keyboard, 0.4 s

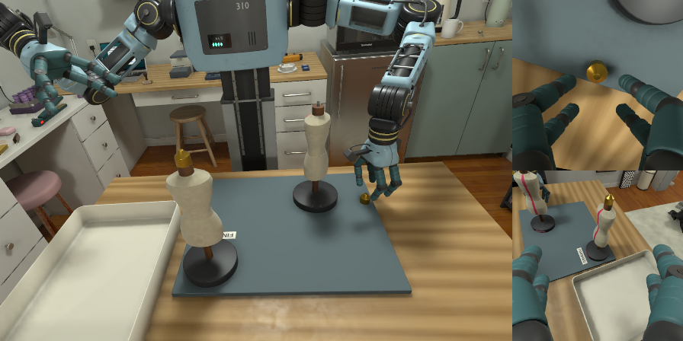R -351 165 552, 73 52 -43, -43 -13 -89, 112, tips 19 -66 131, 19 66 131, -19 66 131, -19 -66 131. L 253 467 574, 0 100 0, -28 0 96, 43, tips 19 29 131, 19 -30 131, -19 -29 131, -19 30 131. Base. Camera 1322, -5 56 82, 100 9 0

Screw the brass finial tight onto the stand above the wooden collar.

L> f20 x1
